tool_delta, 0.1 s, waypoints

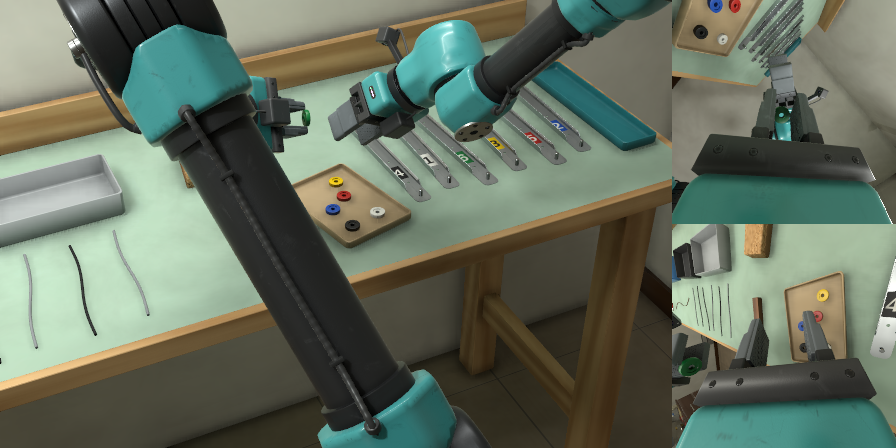R 6 755 1245, -69 68 24, 68 49 55, 44. L -76 694 1167, 59 46 67, -10 -78 62, 21. Camera 887, -1 60 80, 100 2 0

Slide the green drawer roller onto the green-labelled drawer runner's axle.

R508487469527505499500 L483504514490486483498
